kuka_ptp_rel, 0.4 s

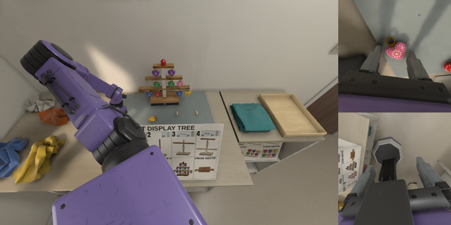R joints 170 35 35 119 -8 -91 72, 385 -177 391, 0 0 -100, 0 -100 0, 94. L joints 35 120 81 100 105 50 -18, 89 625 27, -18 -11 -98, 54 -84 0, 57. Torso joints 799. Base. Head 57 52. Camera 91 64 709, 34 52 -78, 84 -54 0

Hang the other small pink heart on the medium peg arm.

L: PTP_REL {A1 -0.21, A2 -0.12, A3 0.11, A4 -0.09, A5 0.19, A6 -0.10, A7 -0.06}
L: GRIP(36.7)
